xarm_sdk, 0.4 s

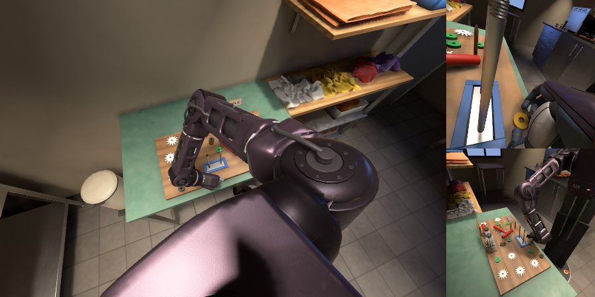R 298 -156 21, 19 -30 -93, -83 -56 1, 19, tips 11 17 90, 14 61 92, 5 37 63, -8 34 55, -18 33 50. Base. Head -39 62. Camera 100 -43 712, 37 -30 -88, -64 -77 0
arm.set_servo_cartesian([298.5, -156.4, 20.6, 179.4, -20.9, -55.9])
arm.set_gripper_position(202)
arm.move_thumb(11.4, 17.3, 89.9)
arm.move_index(13.8, 61.2, 91.9)
arm.move_middle(5.1, 37.0, 62.7)
arm.move_ring(-8.2, 33.9, 55.0)
arm.move_little(-18.0, 32.9, 49.7)
base.move(0.0, 0.0, 0.0)
head.move(-39.4, 61.6)

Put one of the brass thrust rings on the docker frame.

arm.set_servo_cartesian([297.3, -154.5, 20.5, 179.4, -20.8, -55.6])
arm.set_gripper_position(219)
arm.move_thumb(11.8, 15.5, 91.9)
arm.move_index(13.5, 61.1, 91.4)
arm.move_middle(5.0, 36.2, 62.4)
arm.move_ring(-8.2, 33.9, 55.1)
arm.move_little(-17.8, 32.9, 49.8)
base.move(0.0, 0.1, 0.0)
